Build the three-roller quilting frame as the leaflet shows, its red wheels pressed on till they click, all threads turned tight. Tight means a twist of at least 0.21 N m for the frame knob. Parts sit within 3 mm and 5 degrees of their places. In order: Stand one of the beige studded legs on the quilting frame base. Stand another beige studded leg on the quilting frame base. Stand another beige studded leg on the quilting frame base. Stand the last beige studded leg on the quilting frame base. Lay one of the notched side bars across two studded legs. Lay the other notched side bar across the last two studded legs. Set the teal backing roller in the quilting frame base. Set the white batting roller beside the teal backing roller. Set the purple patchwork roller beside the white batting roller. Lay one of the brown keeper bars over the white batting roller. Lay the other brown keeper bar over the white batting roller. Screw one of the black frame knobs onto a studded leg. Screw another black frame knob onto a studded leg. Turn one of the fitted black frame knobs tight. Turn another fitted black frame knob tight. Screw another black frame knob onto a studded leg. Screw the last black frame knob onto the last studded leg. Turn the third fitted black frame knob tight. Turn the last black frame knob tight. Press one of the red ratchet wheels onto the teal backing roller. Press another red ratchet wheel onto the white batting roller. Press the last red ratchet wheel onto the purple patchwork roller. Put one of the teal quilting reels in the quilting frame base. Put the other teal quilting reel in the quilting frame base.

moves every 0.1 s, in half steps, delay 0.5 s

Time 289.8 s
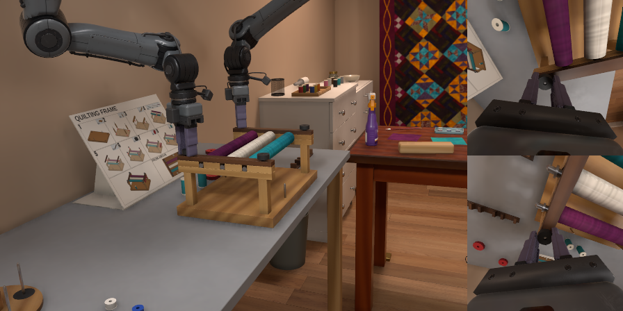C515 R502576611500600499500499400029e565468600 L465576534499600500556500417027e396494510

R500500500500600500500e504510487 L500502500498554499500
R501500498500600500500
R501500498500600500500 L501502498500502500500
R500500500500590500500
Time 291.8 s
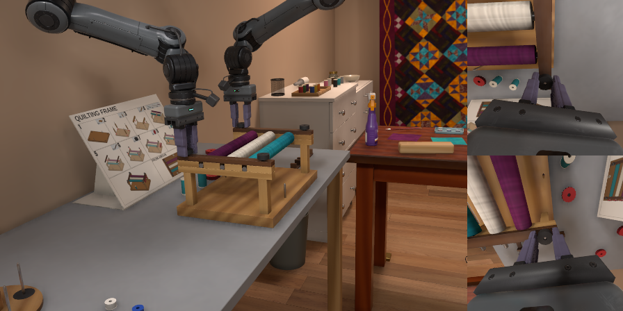C515 R502576611499600500408499539038e567476589 L465576534500600500439500421028e395482527

R500500500500412500500 L503502499499406502500
R501500498500402500500 L503500499502398501500
R500500500500400500500 L498500499502396501500e503536445
R500500500500400500500 L499500502502396501500
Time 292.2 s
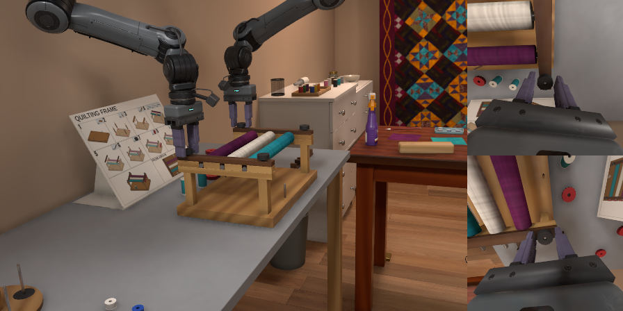C515 R502576611499600500407499537040e567476589 L465576534500600500440500420039e395482527

R500500500500400500500 L500502500502398501500
R500500500500400500500 L500502500500398500500
R500500500500400500500 L500500500500396500500
R500500500500400500500 L500500500501396503500e522530442
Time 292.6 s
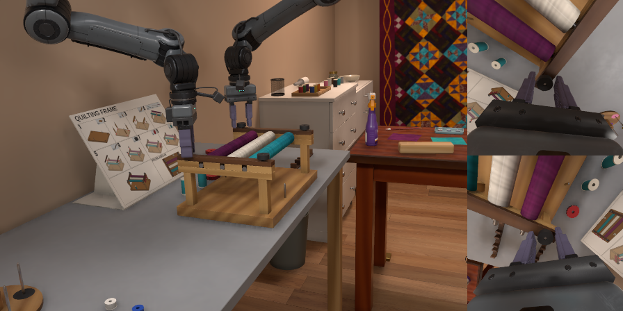C515 R502576610499600499404499472040e567473593 L465577534500600500506500400039e395487519

R500500500500400500500 L500500500501398503500
R500500500500400500500 L501500498502398501500
R500500500502400501500e493482519 L500500500502396501500
R500500500502400501500 L500500500500396500500
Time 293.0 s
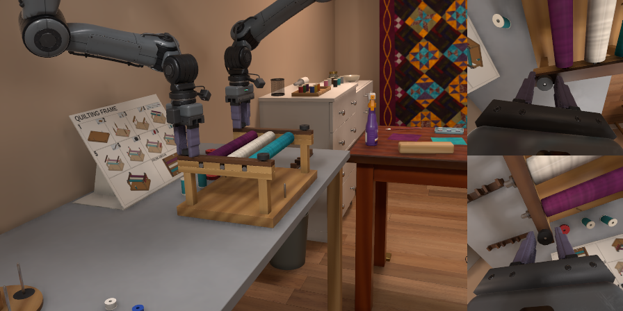C515 R502576611500600499451499413040e566470596 L465577535500600499576500435039e396494508

R502500501500400500500 L502500501500398500500
R500500500500400500500 L500500500502398501500
R500500500500400500500 L500500500501398503500
R500500500500400500500 L500500500501398503500
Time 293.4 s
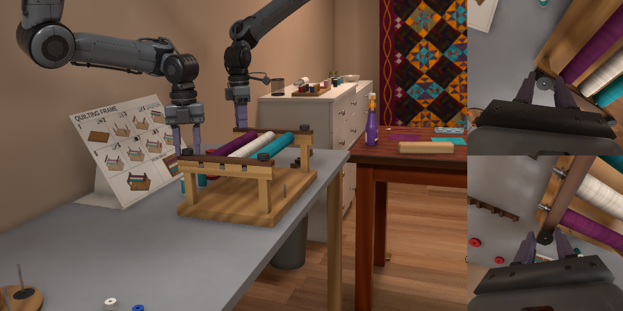C515 R502576611500600499526499403040e565467600 L465577534499600500600501509039e401500495

R499500502500400500500 L502498501502398501500
R500500500500400500500 L498500499502398501500
R500500500502400501500 L500500500502398501500
R500500500502400501500 L502500501502398501500
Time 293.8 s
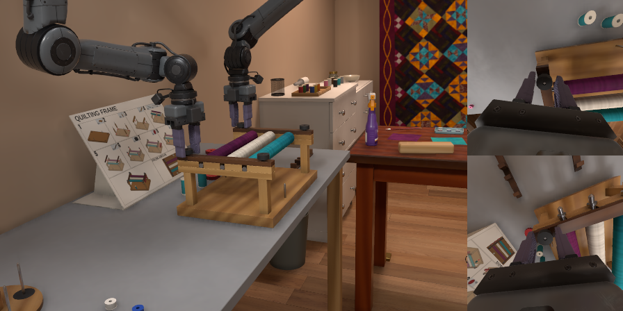C515 R502576611500600500586500449040e563464603 L465577534499600499562501578039e407504481

R500500500500400500500 L500500500502418501500
R498500499500400500500 L498500499500460500500
R497498501500400500500e488486514 L499500502500490500500
R500498500500400500500
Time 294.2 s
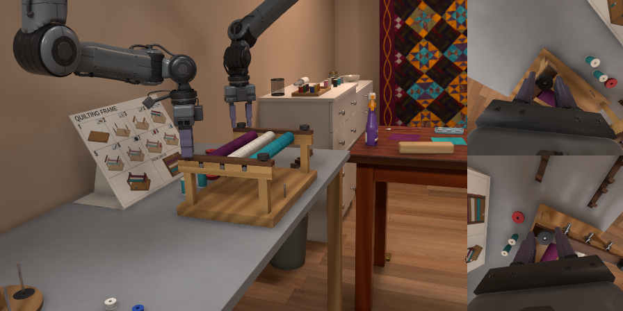C515 R502576611500600500597500524040e562462606 L465577534499600499487501599039e410505471

R500500500500420500500
R501502498500460500500
hold
hold
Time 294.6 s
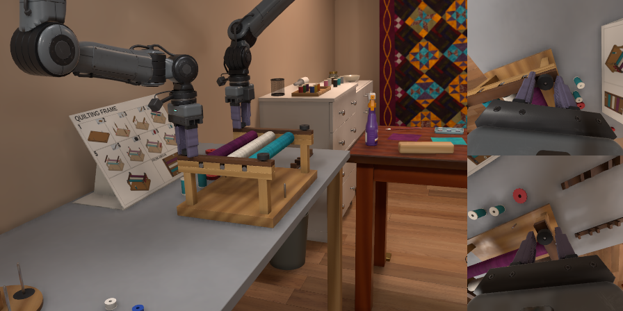C515 R502576611500600500553500585040e561459608 L465577534500600499443501582039e411505467

R499498502500500500500
R500500500500500500461 L500500500500500500461
R500500500
hold
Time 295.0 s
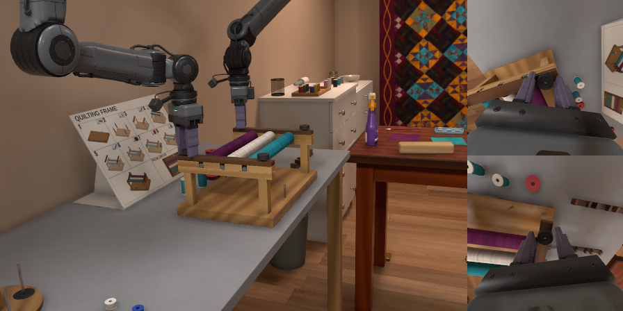C515 R502576611500600500509500600040e559457610 L465577534499600499443500582039e411505467

hold
hold
hold
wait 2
R500500500500524500500 L500500500500524500500
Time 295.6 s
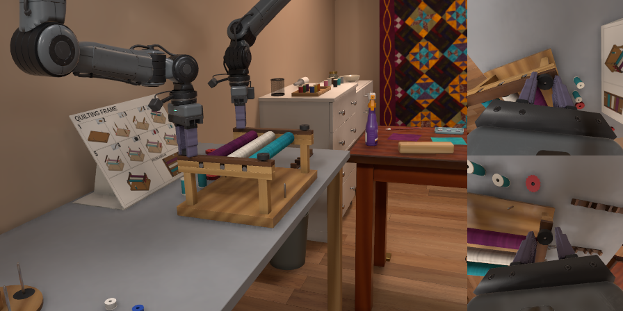C515 R502576611500600500509500600040e559457610 L465577534499600499443500582029e411505467

R500500500500568500500 L500500500500566500500
R500500500500598500500 L500500500500596500500
R500500500500606500500 L500500500498604499500
R500500500500608500500 L500500500498604499500
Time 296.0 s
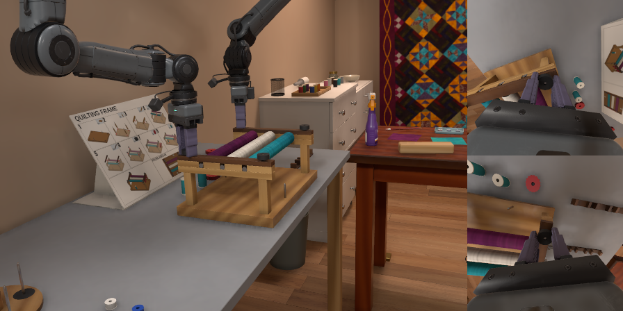C515 R502576611500600500509500600029e559457610 L465577534499600499443500582028e411505467

R500500500500608500500e506508492 L500500500499604497500
R500500500500608500500 L500500500499604497500
R500500500499608502500 L499500502500602500500
R500500500499608502500 L501500503500602500500
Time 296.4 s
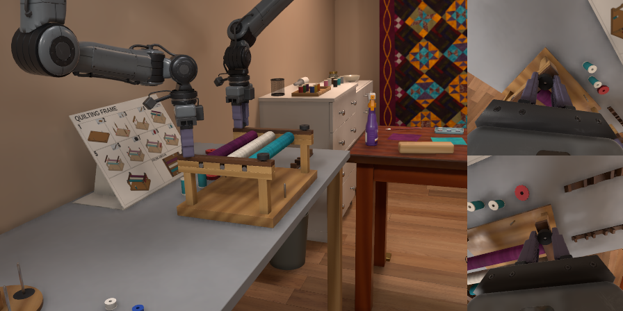C515 R502576611500600500560500580029e560459608 L465577534499600499494500600028e410505470

R500500500500608500500 L500500500500604500500
R500500500500608500500 L500500500500604500500
R500500500499608502500 L500500500500604500500e473480563
R500500500499608502500 L502500501500604500500
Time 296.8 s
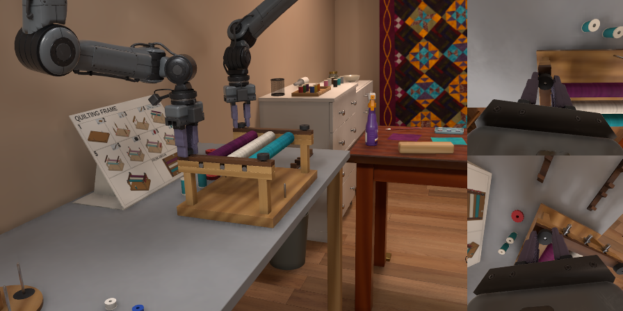C515 R502576611500600500600500509029e561462606 L465577534499600500568501574028e408504479

R500500500500608500500 L502500501500604500500
R500500500500608500500e505508489 L502500501500604500500
R500500500500608500500 L502500501500604500500
R500500500500606500500 L502500501500604500500e490472551
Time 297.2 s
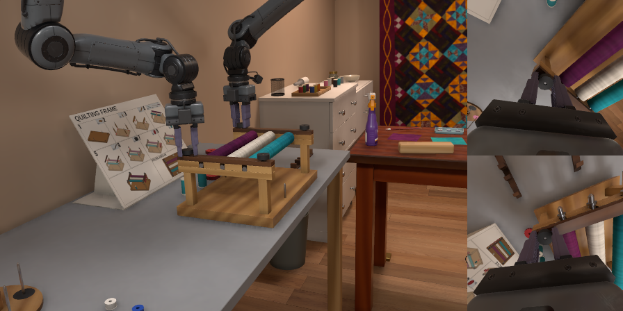C515 R502576611500600500574499433029e563465603 L465577534500600500600500503028e401501493

R500500500500606500500 L503500499500604500500
R500500500500608500500 L503502499500604500500
R502500501500608500500 L503502499500606500500
R502502501500608500500 L503502499500582500500
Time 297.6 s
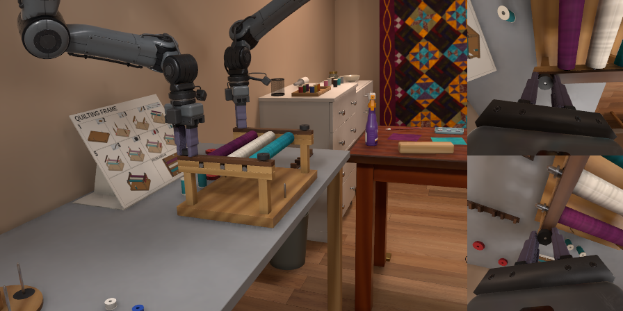C515 R502576611500600499500499400029e565467600 L465577534500600500571500430028e396495506

R500502500500610500500 L503502499500538500500
R500502500500586500500e504510488 L503500499500510500500
R501502498500542500500
hold
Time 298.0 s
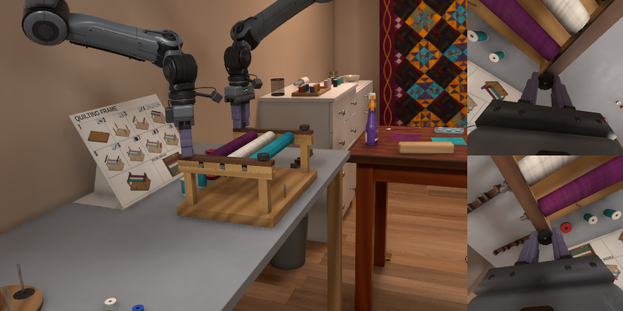C515 R502576611500600499427499432029e566471596 L465577534500600500500500400028e394488518

R501500498
hold
R501500498500514500500 L503500499500512500500
R501500498500538500500 L503500499498536499500e504492511
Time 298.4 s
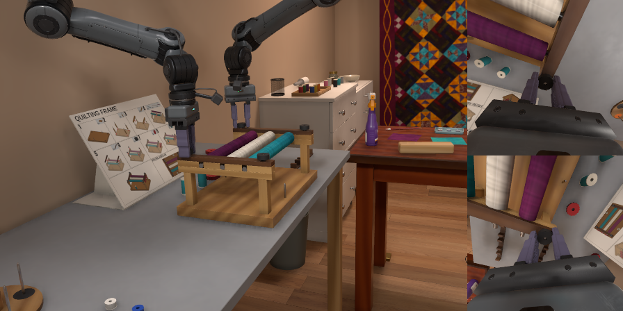C515 R501576611499600500400499492029e567474592 L465577534500600500473500404028e394485523

R500500500500542500500 L503502499498540499500
R502500501500522500500 L503502499500522500500
L500500500
hold
R500500500500500500500
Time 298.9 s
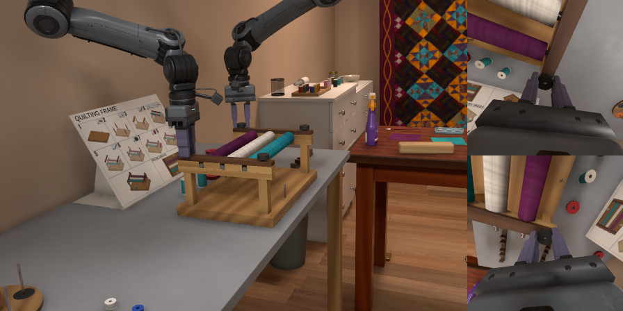C515 R502576611500600500400500498029e567474592 L465577535500600500469500405028e394484524

R500500500500514500500
R500500500500538500500
R501500498500540500500
hold
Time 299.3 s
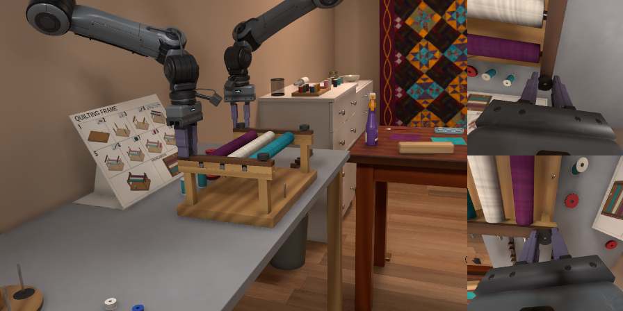C515 R502576611499600500401500517028e567475591 L465577534500600500453499412029e395483526

R502500501500508500500
hold
hold
R502500501500504500521 L500500500500502500519
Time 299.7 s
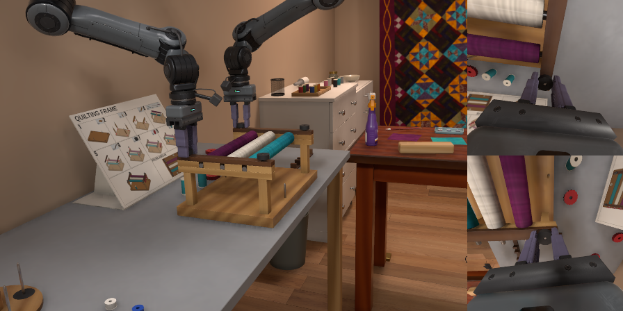C515 R502576611500600500406500533027e567476590 L465577534500600500453499412029e395483526

hold
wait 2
R500500500
hold
hold
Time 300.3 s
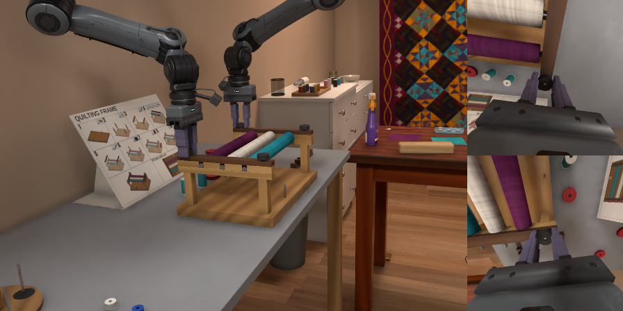C515 R501576611500600500407500537027e567476589 L465577534500600499452499412029e395483526

hold
R500480500 L500480500
R500458500 L500458500
R499446502 L501446503e496472530
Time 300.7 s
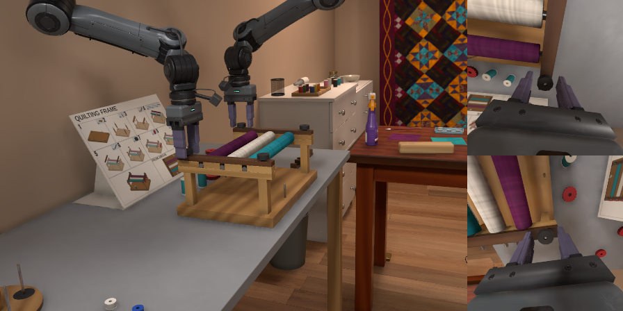C515 R502576611500600500408500539048e567476589 L465577534500600500452499412048e395483526

R500446500 L502446501e499456547
R500456500 L499456502e502460541
R500470500 L498470499e503474526
R500484500 L499486497e501488512
hold
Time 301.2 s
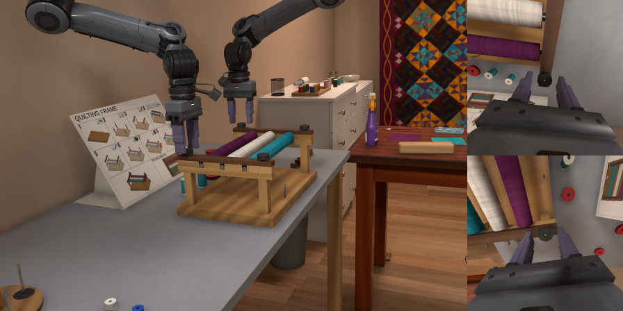C515 R502572611500600500408500539048e568475590 L465572534500600500452500412048e394482527

L500500500
hold
hold
B500497505
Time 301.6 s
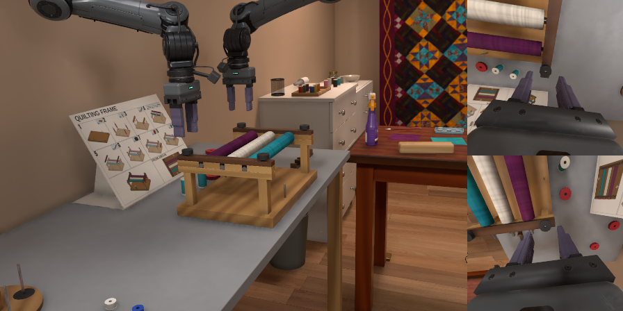C515 R502562611500600500408500539048e570471592 L465562534500600500452500412048e394474535

B499491513
B498483522
B498477530
R502500501 B498471538
B497465546
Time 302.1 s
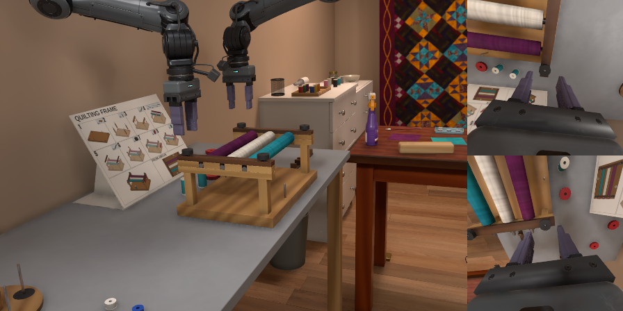C515 R502561611500600500408500539048e570471593 L465562534500600499452499412048e395473535

B497460554
B497456560
B497452565
B497448570
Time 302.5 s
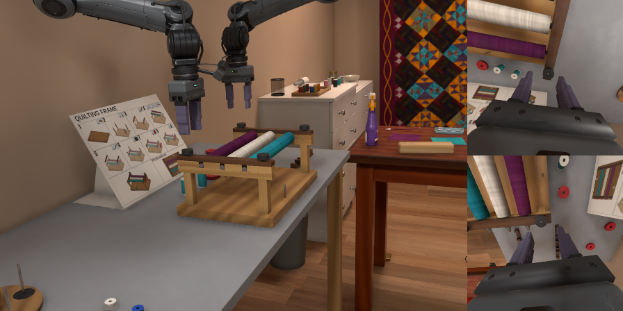C515 R501561615500600500406500533048e570471601 L469562536500600499457499410048e398473533

B497445574
B498443577
B498442578
B497441579
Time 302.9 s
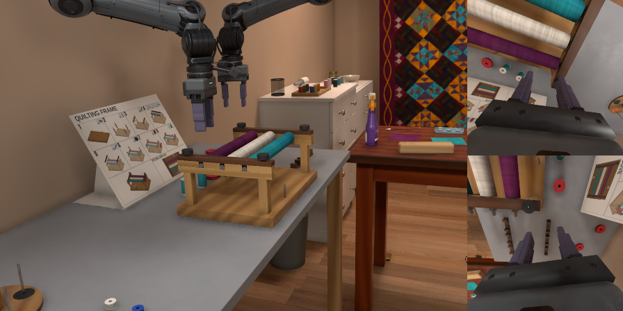C515 R496561626500600500401500517048e567471624 L478562544500600499473499404048e409473529

B497441579
B497442578
B498444576
B498446572
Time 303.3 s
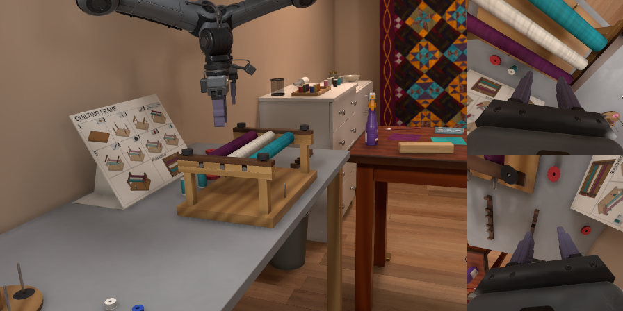C515 R488561641500600500400500494048e557471654 L488562556500600499495499400048e424473526

B497450568
B497454563
B497458557
B497463550
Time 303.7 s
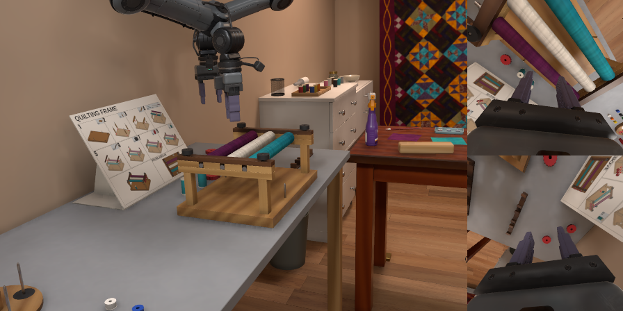C515 R475561654500600500405500470048e539471683 L496562572500600499520499402048e441473527

B498468542
B498474534
B498481526
B499487518
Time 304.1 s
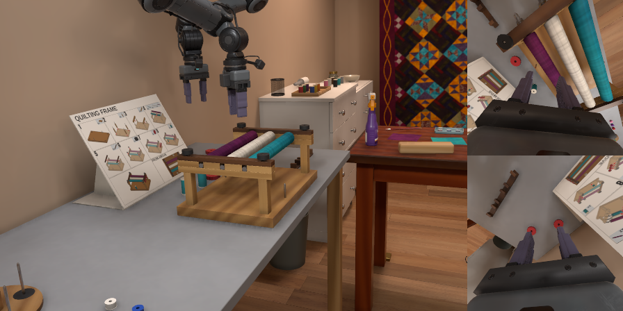C515 R461561662500600500413500451048e517471705 L499562586500600499540499408048e456473531

B499494509
hold
hold
hold
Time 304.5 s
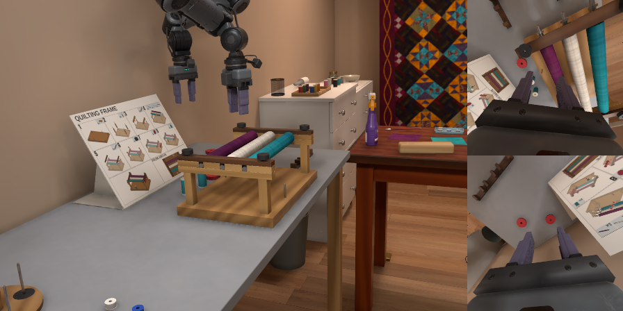C515 R452561666500600500421500439048e502471716 L500562596500600500552500415048e464473535

hold
hold
R501502498500498500518 L502500496
R507512486500486500500 L511506483500492500500e495494493
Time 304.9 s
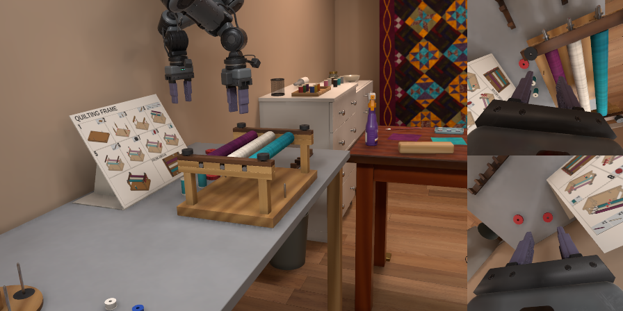C515 R449561666500600500423500437048e497471718 L500562598500600499555499416048e466473536

R514522471500472500500 L522512464500484500500e493492483
R518528464500466500500 L535518444500478500500e503504463
R516530463500466500500 L545522433500472500500
R517530466500464500500 L550524427500470500500e533530425
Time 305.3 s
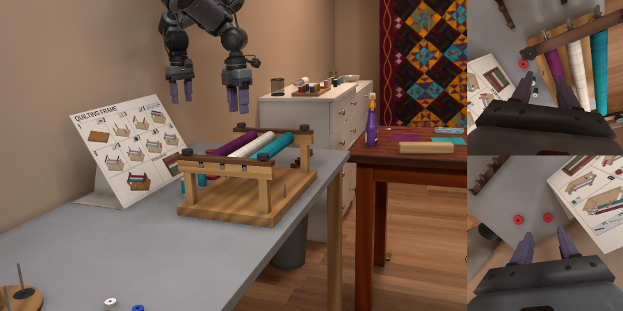C515 R449561666500600500423500437048e498471718 L500562598500600499555499416048e466473536

R517528466500464500500 L549524424500468500500e540528415
R518528464500464500500 L549524424500468500500e537518418
R516530463500464500500 L547524427500470500500e534510423
R518530464500466500500 L541520436500474500500e536508424
